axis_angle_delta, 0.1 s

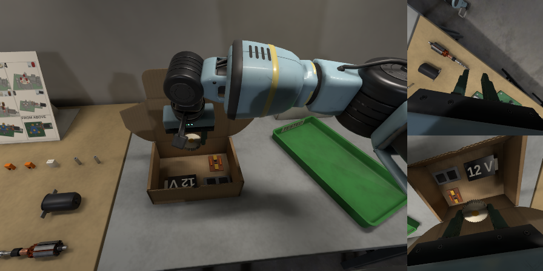R 513 -2 131, 19 0 -98, 0 100 0, 55. L 252 473 170, 1 1 -100, -42 91 0, 30. Base. Head -5 46. Camera 178 -6 497, 69 -6 -72, -9 -100 0

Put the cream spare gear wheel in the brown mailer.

right position: 0.3 0.6 -0.9; rotation: 0.21 -0.40 0.89 1.2; gripper: 4.5
left position: 0.0 0.0 0.0
base: 0.0 0.0 0.0
